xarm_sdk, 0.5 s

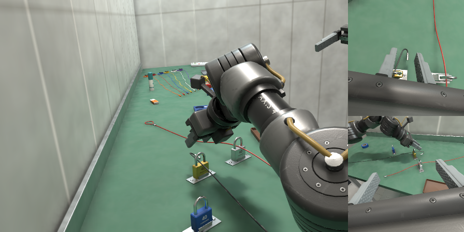R 444 -7 1103, 35 89 -30, 94 -34 11, 110. L 651 311 934, 71 -20 -68, -28 -96 0, 36. Camera 216 826 1215, 67 -68 -31, -73 -68 -8
right.set_servo_cartesian([443.8, -7.0, 1103.0, 159.9, -71.4, 89.4])
right.set_gripper_position(850)
left.set_servo_cartesian([650.9, 311.2, 933.7, -179.9, -47.2, -16.4])
left.set_gripper_position(275)

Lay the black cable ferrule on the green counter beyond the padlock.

right.set_servo_cartesian([445.6, -7.9, 1102.2, 160.2, -71.5, 89.2])
left.set_servo_cartesian([675.7, 301.2, 887.4, -180.1, -44.0, -15.8])
left.set_gripper_position(340)
